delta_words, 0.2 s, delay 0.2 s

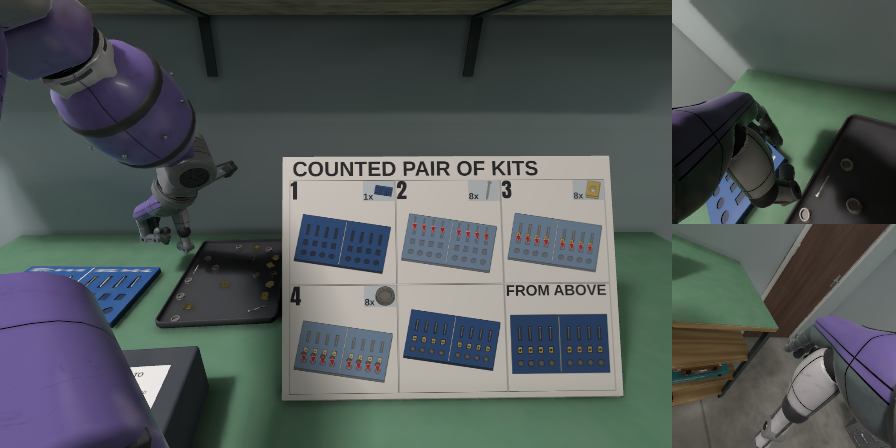R 424 130 -230, 12 98 12, 69 -17 70, 96, tips 15 -12 123, 21 106 124, 4 106 125, -13 107 122. L -312 315 523, -4 100 2, 89 4 -45, 14, tips 18 -26 107, 18 -67 107, 7 -44 74, -10 -40 66. Base. Head 45 27. Camera 369, 0 45 89, 100 0 0

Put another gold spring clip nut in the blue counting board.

R right 0 tipaway 0t500500500i500500500m500500500r500500500 L right 85 down 17 near 53 cw 10 tipright 1 open 1t500500500m500500500r500500500 B500500500
